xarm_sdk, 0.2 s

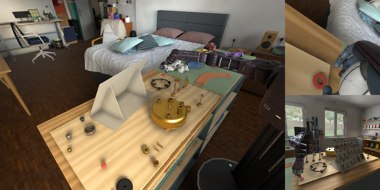R 480 -661 45, 0 0 -100, 50 -87 0, 22, tips 13 15 91, 14 63 91, 5 36 62, -9 34 56, -18 33 50. Base. Camera 675 428 573, -1 -82 -58, -100 2 -1
arm.set_servo_cartesian([480.0, -661.4, 45.0, 179.9, 0.1, 30.0])
arm.set_gripper_position(230)
arm.move_thumb(13.3, 15.2, 90.7)
arm.move_index(13.8, 62.7, 91.2)
arm.move_middle(5.1, 36.4, 62.1)
arm.move_ring(-8.5, 33.8, 55.5)
arm.move_little(-17.9, 33.2, 49.5)
base.move(0.0, 0.0, 0.0)

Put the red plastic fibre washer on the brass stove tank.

arm.set_servo_cartesian([480.7, -660.8, 31.0, 179.9, 0.1, 30.0])
arm.set_gripper_position(231)
arm.move_thumb(13.2, 15.4, 89.9)
arm.move_index(13.2, 63.1, 91.1)
arm.move_middle(5.1, 36.5, 62.9)
arm.move_ring(-8.6, 33.9, 56.3)
arm.move_little(-17.7, 33.5, 49.9)
base.move(0.1, 0.1, 0.0)
